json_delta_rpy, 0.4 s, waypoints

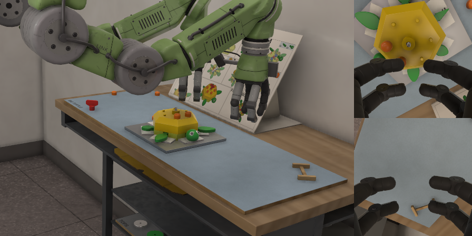R 495 -251 129, 0 0 -100, 84 54 0, 40, tips 19 -28 131, 18 28 131, -18 28 131, -18 -28 131. L 506 -12 105, 1 0 -100, 62 78 0, 22, tips 18 20 130, 18 -19 130, -18 -17 129, -18 16 129. Base. Camera -344 -1142 522, 55 77 -31, 82 -57 5

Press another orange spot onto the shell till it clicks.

{"right": {"position": {"x": 0.4, "y": 0.7, "z": -0.3}, "rotation": {"roll": -0.1, "pitch": 0.0, "yaw": 0.0}, "thumb": {"thumb_x": 0.0, "thumb_y": -0.6, "thumb_z": 0.9}, "index": {"index_x": 0.0, "index_y": -0.1, "index_z": 0.1}, "middle": {"middle_x": 0.0, "middle_y": -0.4, "middle_z": 0.1}, "ring": {"ring_x": 0.0, "ring_y": -0.3, "ring_z": 0.1}}, "left": {"position": {"x": 5.4, "y": 71.0, "z": -17.2}, "rotation": {"roll": -0.1, "pitch": 0.5, "yaw": 47.0}, "thumb": {"thumb_x": 0.0, "thumb_y": -0.2, "thumb_z": 0.5}, "index": {"index_x": 0.0, "index_y": -0.7, "index_z": 0.1}, "middle": {"middle_x": 0.0, "middle_y": -1.7, "middle_z": 0.3}, "ring": {"ring_x": 0.0, "ring_y": 2.8, "ring_z": 1.3}}, "base": {"forward": -0.3, "left": 0.5, "turn_left": 0.0}}
